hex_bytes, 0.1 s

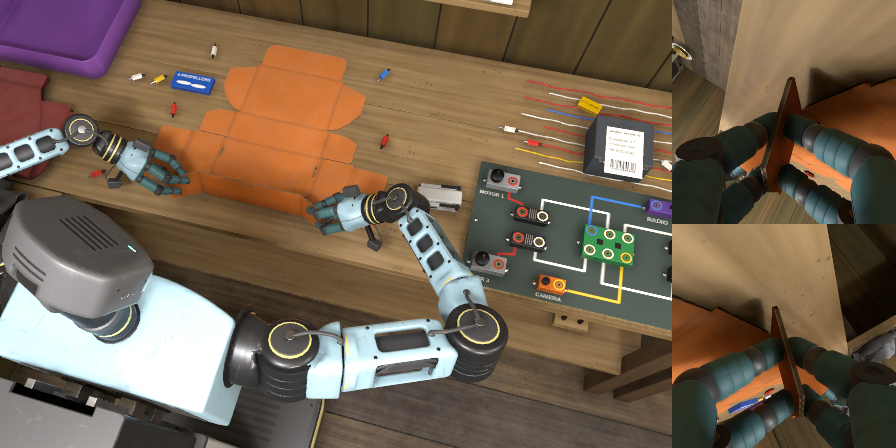R -79 1132 523, -77 60 21, -53 -44 -72, 0, tips 18 -6 130, 19 7 131, -19 12 132, -19 1 126. L -383 1129 605, 77 61 -21, -11 44 89, 0, tips 18 6 130, 19 -6 132, -19 -10 132, -19 2 128. Base. Camera 1181, -4 91 40, 100 4 0

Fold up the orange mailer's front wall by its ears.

7CE7E18108017F9A07FFF8008008008008008008008008008008008007CD8208147FE803609FFF8008008008008008008067F78148067D77D0800800800
